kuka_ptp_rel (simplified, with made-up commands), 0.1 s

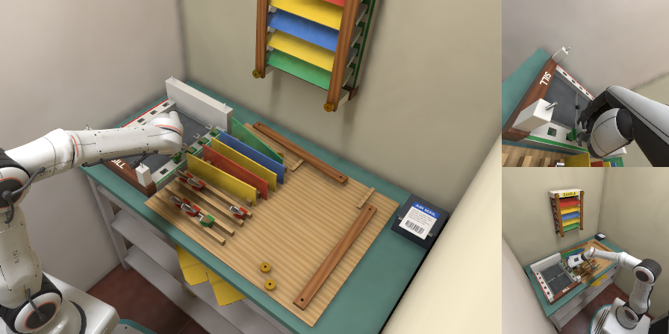R joints 15 5 112 47 52 -129, 648 -5 106, 37 -4 -93, 54 82 18, 8, tips 20 51 176, 34 85 179, 8 76 175, -14 61 80, -31 60 72. Torso joints 347. Base. Camera -129 -638 1034, 64 28 -72, 42 -91 2

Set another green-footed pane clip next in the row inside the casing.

GRIP(0.0)
